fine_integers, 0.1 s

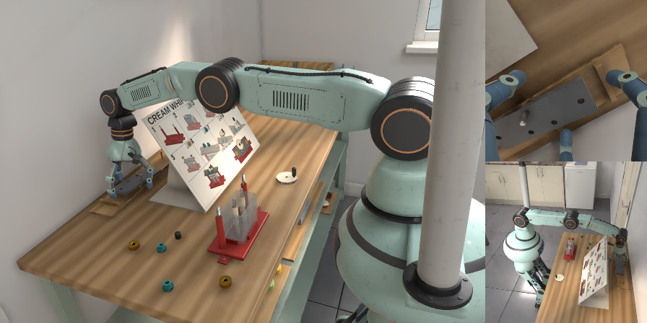R 715 -21 863, 6 13 -99, 85 52 12, 107, tips 0 -62 146, 53 31 147, -53 30 147. Base. Camera 4 651 1421, 38 -79 -49, -91 -40 -7
71487,-2106,86252,-15210,-27207,-2246,10699,0,-6191,14647,5346,3058,14694,-5285,3044,14668,0,0,0

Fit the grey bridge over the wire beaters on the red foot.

71570,-1976,85716,-15214,-27211,-2251,10766,0,-6250,14644,5386,3069,14689,-5300,3099,14636,0,0,0
